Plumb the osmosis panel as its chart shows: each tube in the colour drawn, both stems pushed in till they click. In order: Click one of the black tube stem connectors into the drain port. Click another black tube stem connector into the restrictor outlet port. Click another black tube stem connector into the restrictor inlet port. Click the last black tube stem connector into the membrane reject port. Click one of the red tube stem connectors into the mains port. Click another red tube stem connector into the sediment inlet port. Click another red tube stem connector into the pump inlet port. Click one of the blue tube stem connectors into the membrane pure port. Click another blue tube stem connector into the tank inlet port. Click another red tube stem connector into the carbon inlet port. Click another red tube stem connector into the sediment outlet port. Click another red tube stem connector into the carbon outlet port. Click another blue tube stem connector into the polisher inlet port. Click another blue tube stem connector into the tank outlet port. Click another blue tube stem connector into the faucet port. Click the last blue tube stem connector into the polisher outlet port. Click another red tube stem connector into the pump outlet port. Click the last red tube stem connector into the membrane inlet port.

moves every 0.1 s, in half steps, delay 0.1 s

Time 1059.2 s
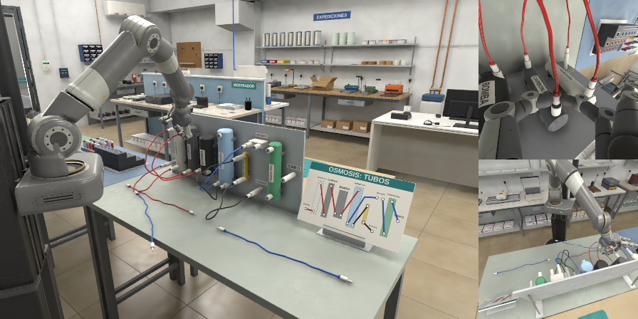C518 R428598646482580557435446554009t500480658i530621661m500512660r470620661e425492523

Ri500497502r500500499
Ri500495504r500501499
Rt500504499i500494505m500495498r500502498
Rt500505498i500494505m500494497r500502498
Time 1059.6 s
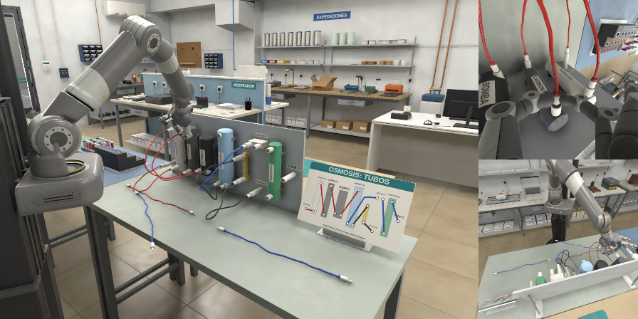C518 R428598646482580557435446554008t500481658i530620661m500512660r470616665e425492523

Ri500496503m500493497
Ri500499500m500492496r500504497
Rt500506497m500491495
Ri500499501m500490495
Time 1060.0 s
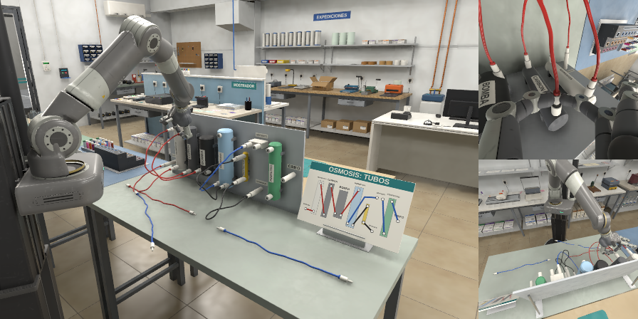C518 R428598646482580557435446554007t500481658i530613666m500512660r470613667e425492523

Rt500507497i500498501r500502498
Rt500507496i500497502m500489494
R502500501
R502500504t500508496i500498501m500487493r500502498
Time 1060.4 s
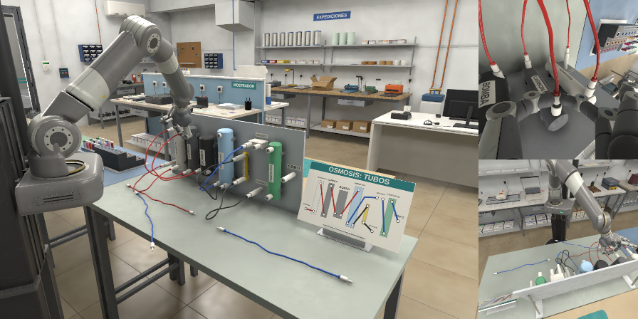C518 R428598646482580557435446554007t500482658i530611667m500512660r470614666e425492523

R506500506
R509500508t500509495i500498501m500486492r500504497e495502509
R512500512m500485492
R512500512t500510494m500484491
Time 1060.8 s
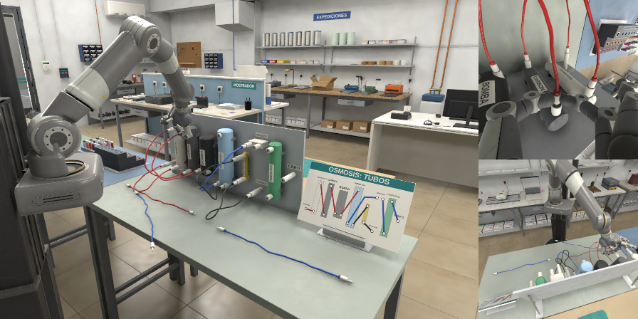C518 R428598646482580557435446554007t500482658i530609668m500512660r470611668e425492524

R513500513i500501500
R515500514t500511494m500483490
R513500513
R512502512t500512493i500498501m500482489
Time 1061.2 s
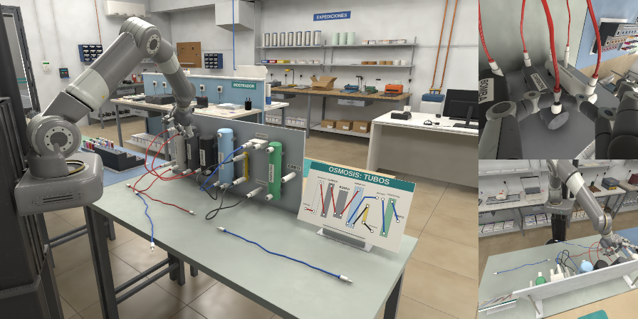C518 R429598648481580557436446554007t500482658i530610668m500512660r470613667e425493525

hold
R509502508i500498501m500480488r500502498
hold
Rt500513492i500499501m500479487r500502499
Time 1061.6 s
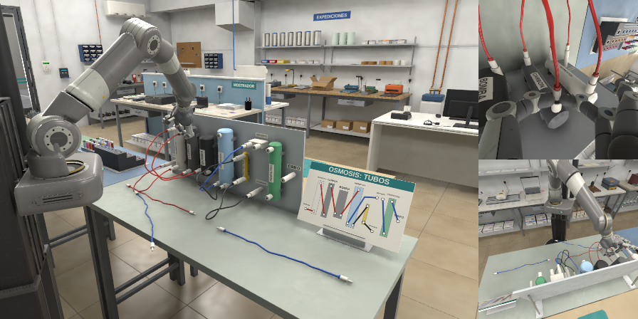C518 R430598648482580557436446554007t500482658i530608669m500512660r470613667e425493525

Rt500510494m500484491r500503498
R506502506t500504498i500499500m500494497r500502499
R503500502t500499500i500500499m500501500
R502500501t500498500i500501499m500502500r500499501
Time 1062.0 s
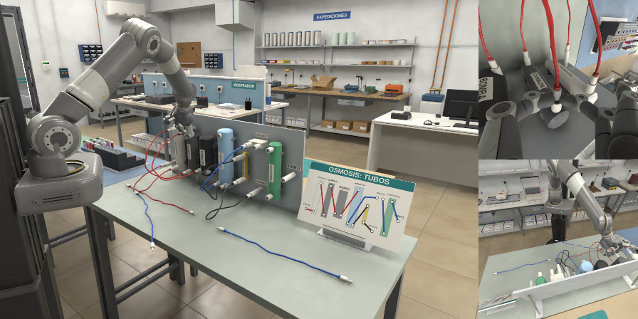C518 R430598648482580557436446554007t500482658i530607670m500512660r470613667e425493525

R498500499t500496500m500504500
R499500497t500494500m500505500
R498500499499500502500i500508495m500507500r500506496
R497500498t500498500i500511493
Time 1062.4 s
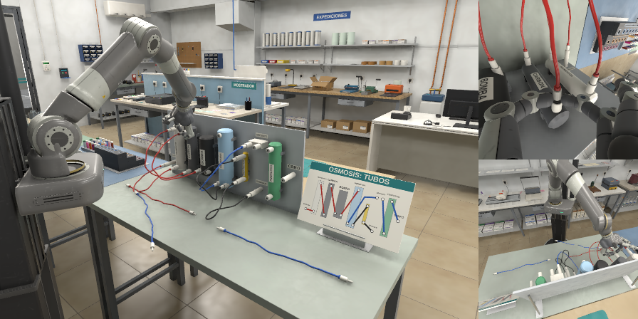C518 R430598648482580557436446554014t500479658i530608669m500515660r470612668e425492525

R494502494500500500500i500512492r500507494
R490504489501500498500t500501500i500509493r500508493
R490504489i500505495r500507494
R492502493i500503497
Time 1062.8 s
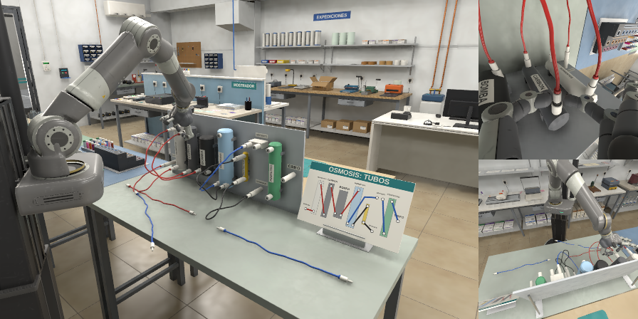C518 R428598647482580557436446554021t500477658i530621660m500521660r470619661e425492524

Ri500502498r500503498
hold
Ri500501499
hold
hold
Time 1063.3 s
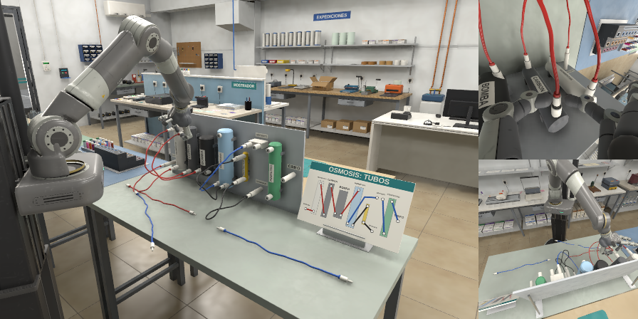C518 R427599646482580557436446554020t500477658i530624657m500521660r470625657e424491524

Rt500505500m500495500
hold
Rm500495500
Rt500499500m500495500
R500500500t500498500m500495500
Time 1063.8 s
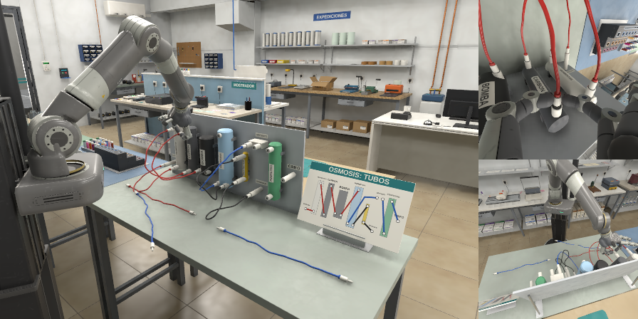C518 R427599646482580557436446554013t500480658i530624657m500517660r470625657e424491524

Rt500499500m500499500
Rt500509496i500497503m500488493r500498502
Rt500517490i500494505m500477483r500494505
Rt500522486i500493506m500469476r500492507
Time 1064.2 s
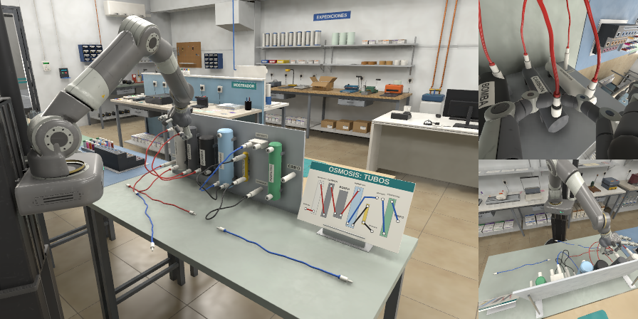C518 R427599646482580557436446554010t500480658i530624657m500513660r470624657e424491524

Ri500492506m500470477r500492506
Rt500522486i500492506m500468476r500492506
Ri500492506r500492506
Ri500492505r500492505
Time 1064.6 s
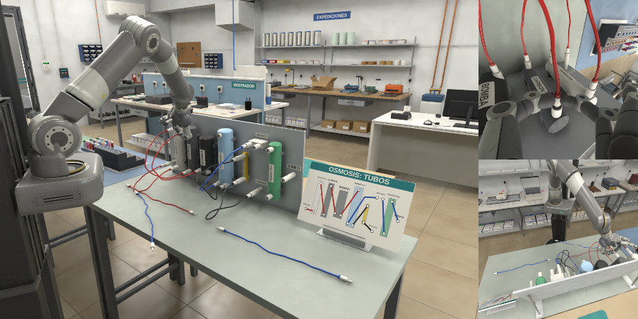C518 R427599646482580557436446554007t500483657i530615665m500513659r470615665e424492524

Rt500521486i500492505m500467475r500492505
Ri500492505r500494504
R502498501i500492505r500493504
R504498505i500492504r500495503
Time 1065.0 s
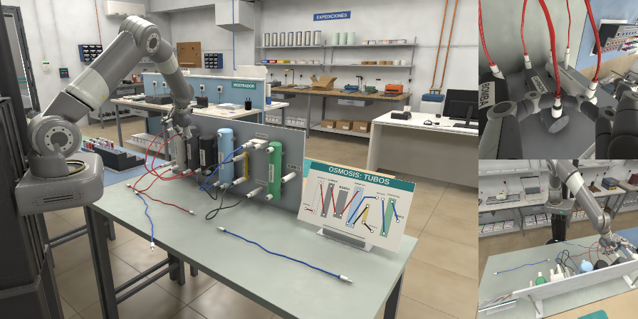C518 R427599646482580557436446554007t500483657i530605671m500513660r470606671e425491524

R508498507
R512498512
R516498516i500497501r500498500
R519498518
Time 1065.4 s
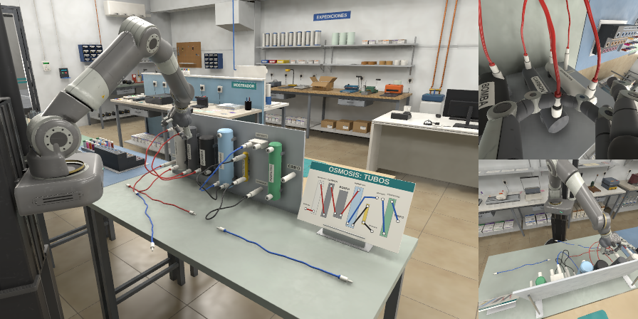C518 R427599646481580557436446555006t500483657i530597675m500513660r470601674e425492524

R522498522i500498501r500498501
R523498523r500496502
hold
hold
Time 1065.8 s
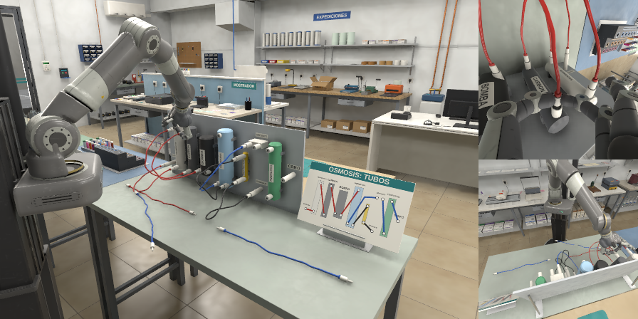C518 R428599646481580557436446555006t500483657i530595676m500513659r470598675e425493525

R524498526
R526496527
hold
hold
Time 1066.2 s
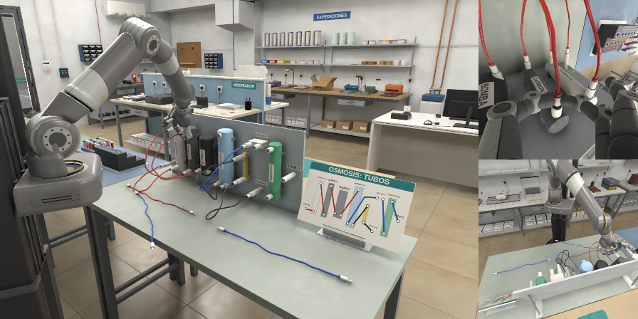C518 R428599647481580557436446555006t500483657i530595676m500513659r470595676e425493525

R520498514
R516498507
R512498503
R507498500
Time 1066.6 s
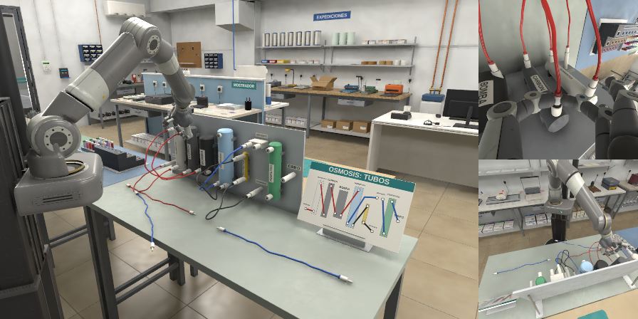C518 R428599647481580557436446554006t500483657i530595676m500513659r470595676e425493525

R507498500
hold
R511498504
R518498508
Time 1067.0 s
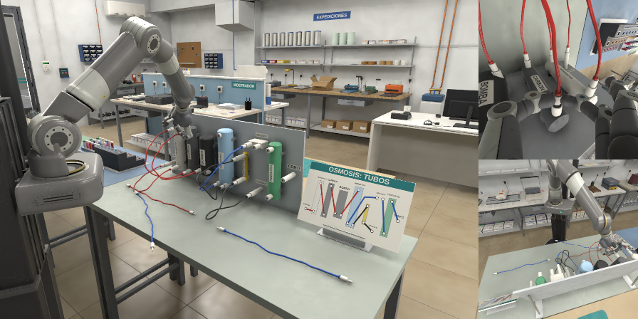C518 R428599647482580557436446554006t500483657i530595676m500513660r470595676e425492524

R521498512
R523498516
R525498517
R527498521
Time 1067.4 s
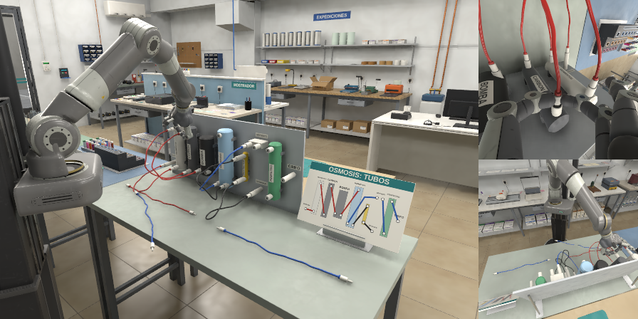C518 R428599647481580557436446555006t500483657i530595676m500513659r470595676e425493525

hold
hold
R520498514t500516490m500474483
R513500510501500498500t500506497m500490495
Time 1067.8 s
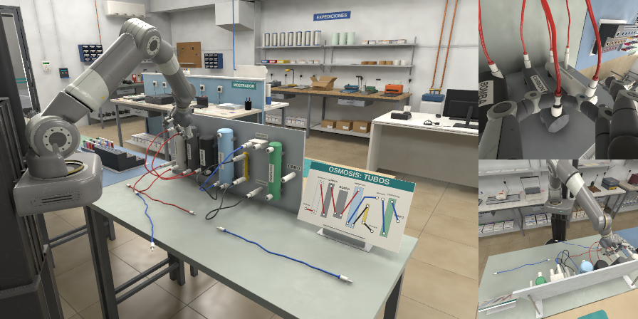C518 R428599647481580557436446555006t500483657i530595676m500513659r470595676e425494525

R507500504500500500500t500499500m500500501
R500500500t500498500m500502500
R498502499497500501500t500496500m500503500
hold
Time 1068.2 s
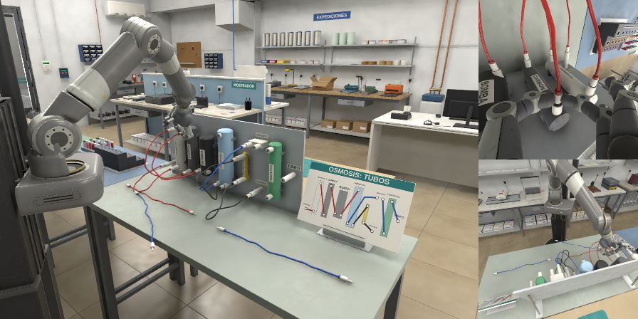C518 R429598647481580557436446555010t500482657i530595676m500515660r470595676e425492524

Rm500502500
R499502497t500499500
R491500488
R483496478503500499500
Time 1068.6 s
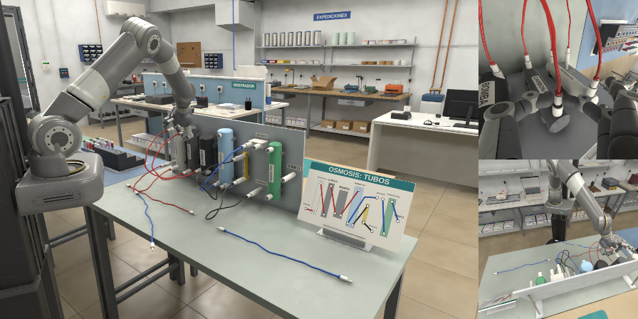C518 R428599647481581556436446555015t500479657i530595676m500517660r470595676e425492525

R480494472i500504498r500504498
R480496472501500498500i500516492m500501500r500516491
R489498484i500517491r500520488
R496500495i500516490r500516490
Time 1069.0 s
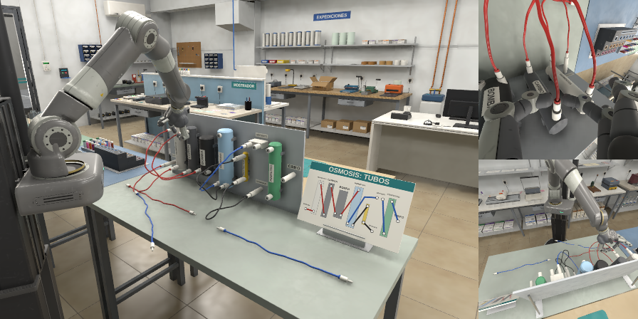C518 R424598641482580557436446554015t500479657i530605672m500517660r470604672e424489520

Ri500513491r500514490
Ri500512490r500510492
Rt500504500i500509492m500496500r500508493
Rt500505500m500495500
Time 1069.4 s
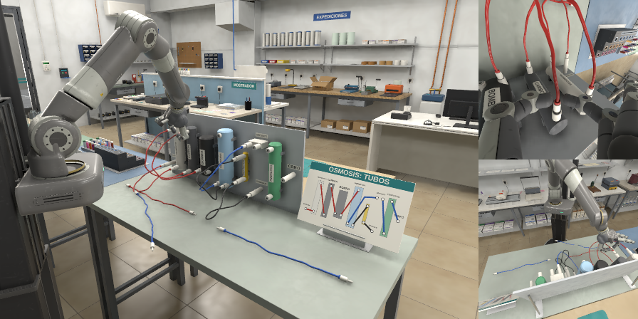C518 R424598641482580557436446554016t500479657i530620660m500518660r470621660e423488520

hold
Rt500504500m500495500
Rm500495500
Rt500503500m500495500
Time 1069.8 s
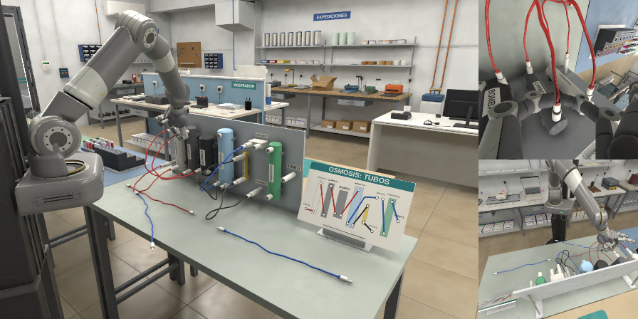C518 R424598641482580557436446555005t500484657i530624657m500512660r470625657e423488520

Rt500504500m500495500
Rt500504500m500497500
Rt500504500m500495500
Rt500505500m500494500
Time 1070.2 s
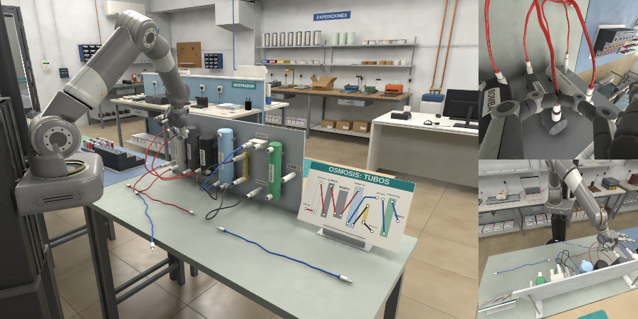C518 R424598641482580557435446554000t500487658i530624657m500508661r470625657e423488520

Rm500499499
Rt500506496i500498502m500490494r500497503
Rt500512492i500495504m500481487r500494505
Rt500515489i500492506m500474481r500493506
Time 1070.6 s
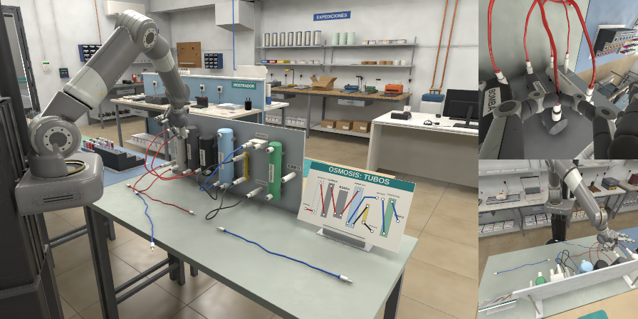C518 R424598641482580557436446555000t500489659i530623658m500509662r470623658e423488520

R501500503i500492506r500492506
R505500508i500492506r500492506
R508500510i500492505r500492506
R513500513i500492505r500492505
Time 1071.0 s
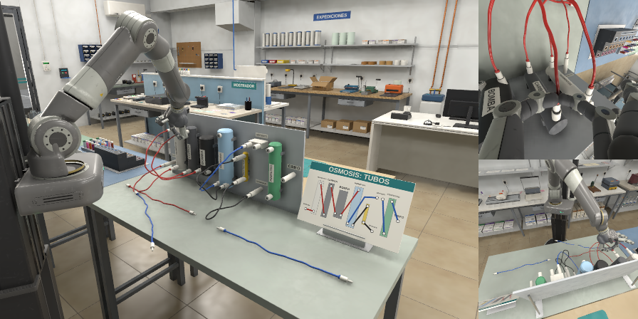C518 R424598641482580557436446555000t500489659i530614665m500509662r470614665e423488520

R517500515i500492505r500492505
R521500519i500494504r500492505
R524498522i500494504r500492505
R528498524i500494504r500492504
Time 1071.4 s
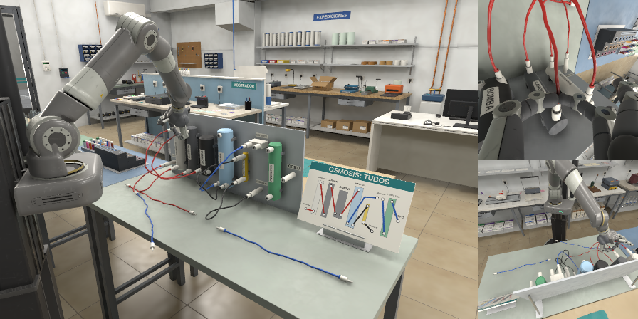C518 R424598642481580556436446554000t500489659i530605670m500509662r470604672e424490521

R533498527i500494504r500493503
R536498529i500493504r500495502
R540496531i500494503r500497502
R542496532r500498501
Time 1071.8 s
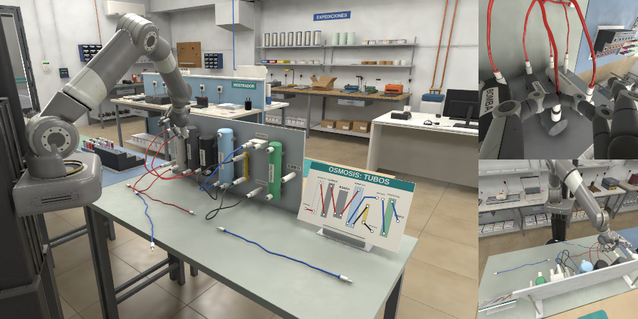C518 R424598642480581556436446555000t500489658i530598675m500509662r470596675e425491522

hold
Rm500474482
hold
R533500527
R524500522t500509493i500507496m500483488r500508496
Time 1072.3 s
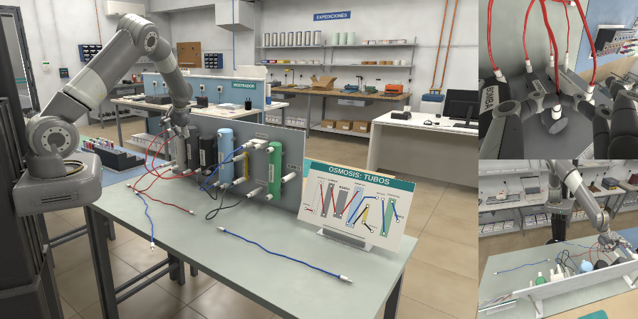C518 R425598643480580556436446555000t500489658i530595676m500509661r470595676e425491522

R517502515t500497497i500519489m500499495r500520489
R508502507t500489500i500522486m500511499r500520488
R502502501t500488501i500517489m500514500r500516489
R501500498t500486503i500512491m500513502r500514489
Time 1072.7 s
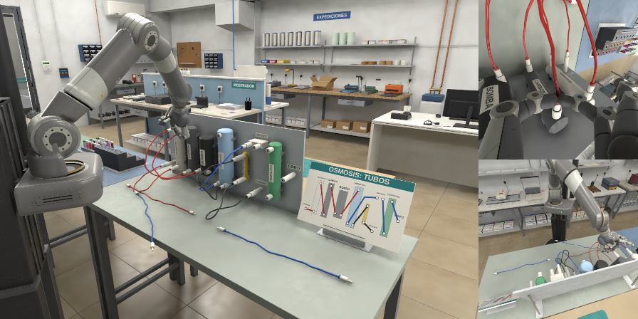C518 R425598643482580557436446554001t500486656i530611667m500510658r470611668e424490521

R499498495t500491502i500508494m500506501
R494490478500498500500t500497500i500506495m500501500
R492482458499496497500t500501500
R500470430498496492500
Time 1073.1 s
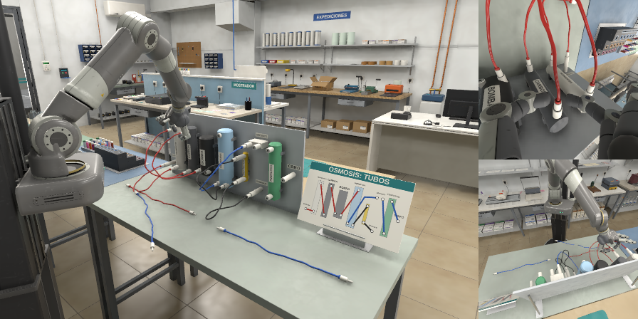C518 R425597641482580557435447554025t500474658i530623658m500522660r470624657e424488519

R511462407495496485500
R522464397495502476500
R532470396495508469500
R537478399494512464500
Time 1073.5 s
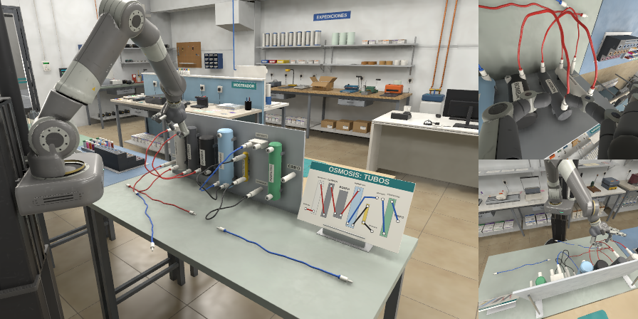C518 R427590623491583556429455554023t500476658i530625657m500522660r470624657e416476506

R540484405493514461500
R529488431497510470500
R518494462497506482500
R517500475497504489500
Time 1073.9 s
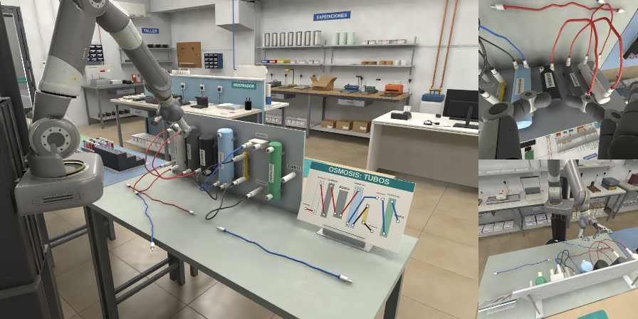C518 R435586603516583553425475561023t500476658i530625657m500522660r470624657e395465497

R512500479497502489500
R512498477497502489500
R510498476497502489500
R513498478500502488500
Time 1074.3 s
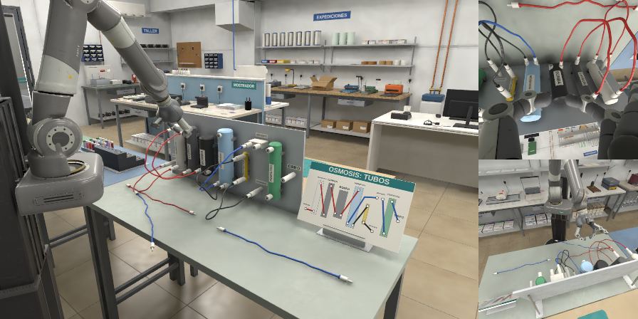C518 R438586598524582551424483563023t500476658i530625657m500522660r470624657e389464496

R512500477499504490500
R511498478499504490500
R511498481498502492500
R512500484498500492500
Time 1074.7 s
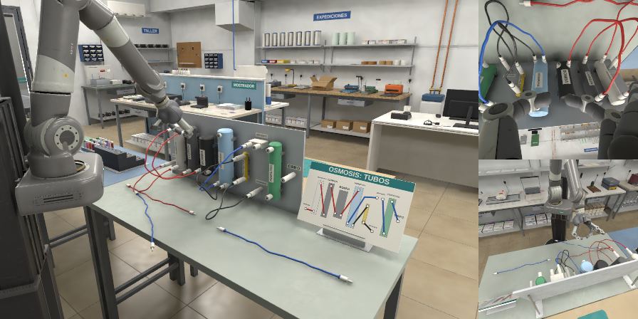C518 R441586593532580550425489565023t500476658i530625657m500522660r470624657e383463496

R512502484500500493500
R509502485499500495500
R509500485499500495500
R509502485500500493500
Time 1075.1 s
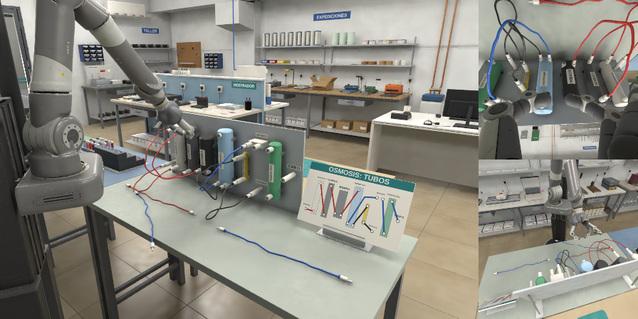C518 R443587590536579550424494565023t500476658i530625657m500522660r470624657e380463496

R509502485500500493500
R509502485498500492500
R511502486497500493500
R512502484499500495500
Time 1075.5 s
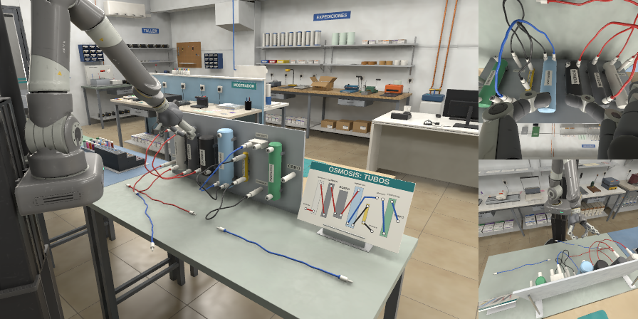C518 R445587586539578549424498564023t500476658i530625657m500522660r470624657e375463498

R512502484500500493500
R509502485500500493500
R521506468497496489500
R545520436495488481500
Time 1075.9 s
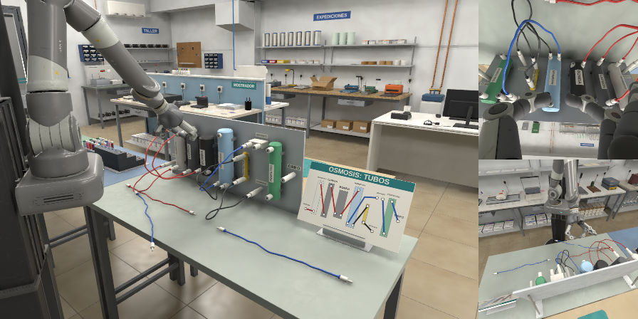C518 R447587583543576549423502564023t500476658i530625657m500522660r470625657e371463500

R556528422496482479500
R549530429495478485500e517512538
R546532439494476490500e521518554
R542534446495474497500e527528572
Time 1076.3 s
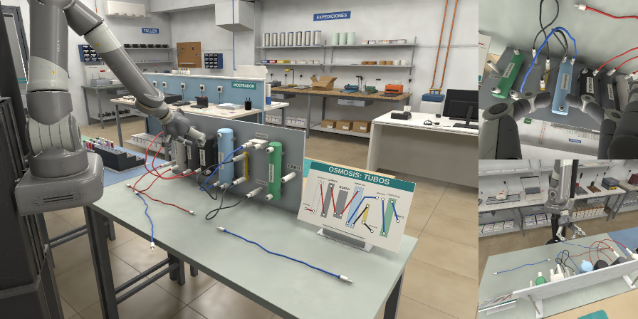C518 R457592568546572552417514553023t500476658i530625657m500522660r470625657e371465505

R537536450495470501500e540536582
R539540451493468503500e556544587
R537542454491468504500e571552577
R534544458489466507500e582550558
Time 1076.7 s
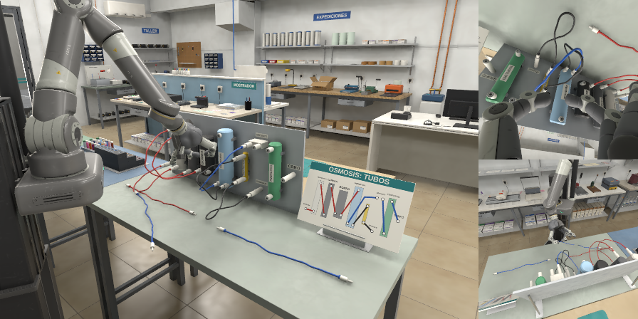C518 R466600557534574558407517533023t500476658i530625657m500522660r470625657e380473523

R532544461489464510500e589550541
R535552460487460511500e594558537
R537560461482456510500e597568537
R535566465480452509500e591576535
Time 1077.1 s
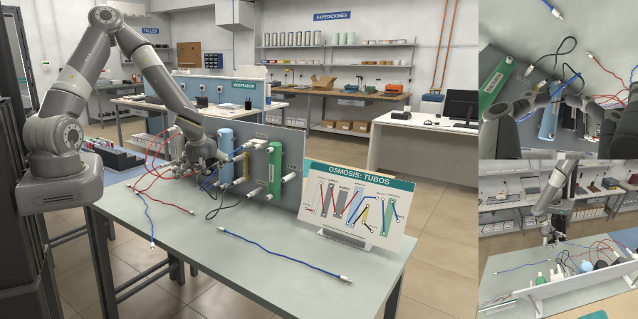C518 R473611548512581557401512504023t500476658i530625657m500522660r470625657e400485534

R530570469479452508500e580582534
R526576471478452506500e566586534
R524582475479452504500
R521592480478454501500
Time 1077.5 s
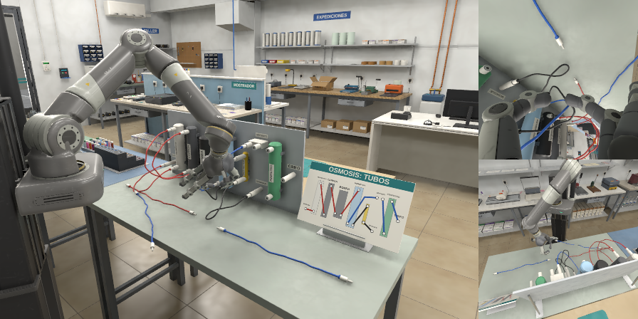C518 R479627540487589543406503466023t500476658i530625657m500522660r470625657e418503541

R519600483480456498500
R513600489485462498500
R509596493490472497500e520586526
R505576496495484497500e513566517
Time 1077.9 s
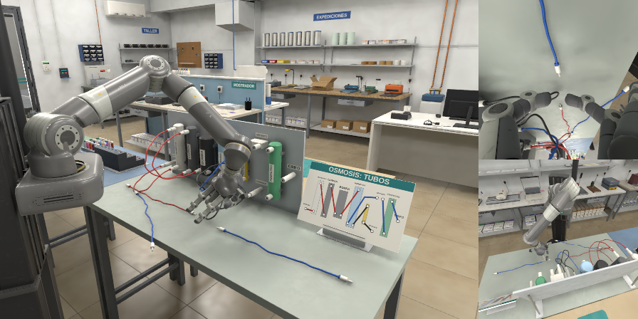C518 R483649536475594524423495436023t500476658i530625657m500522660r470625657e427523547

R501550498e507540509
R500524500
R500508500
hold
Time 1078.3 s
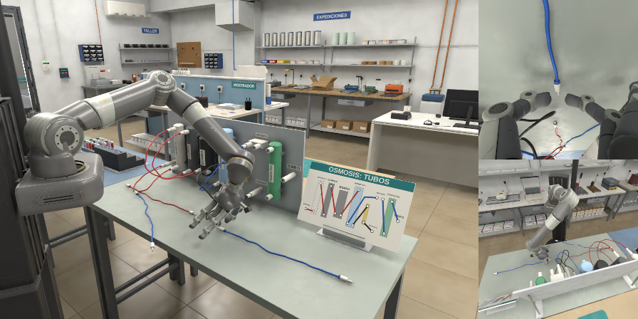C518 R483661535474594520428495431023t500476658i530625657m500522660r470625657e430534550

hold
R500510500500492500500
R498524499500486500500
R498534499500484500500
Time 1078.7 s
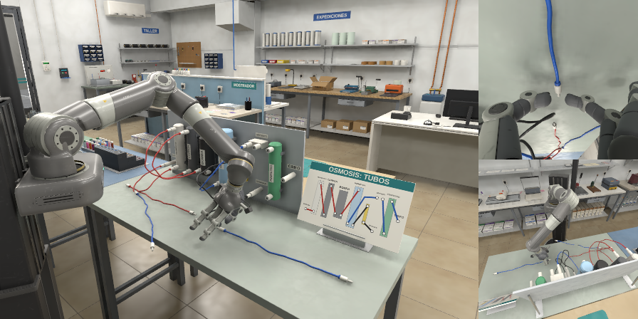C518 R483663535473595519430495428023t500476658i530625657m500522660r470625657e430535550

R498534499500486500500
R499524497
R501514498
R500506500
